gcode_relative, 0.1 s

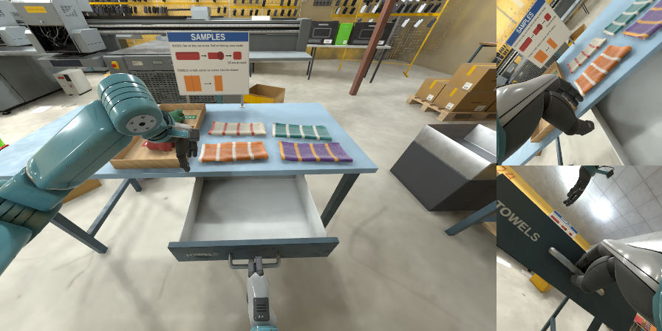R 362 -18 729, 82 1 -58, 58 0 82, 0, tips 15 41 122, 22 53 125, 5 50 124. L 551 162 963, 0 0 -100, -100 -1 0, 46, tips 15 -16 125, 21 -77 125, 4 -77 125. Base. Head 0 42. Camera 199 0 1260, 74 0 -67, 0 -100 0

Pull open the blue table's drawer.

T1 M100 (thumb) 0.1 -1.6 0.3
T1 M100 (index) -0.1 0.9 0.0
T1 M100 (middle) 0.3 1.9 0.1
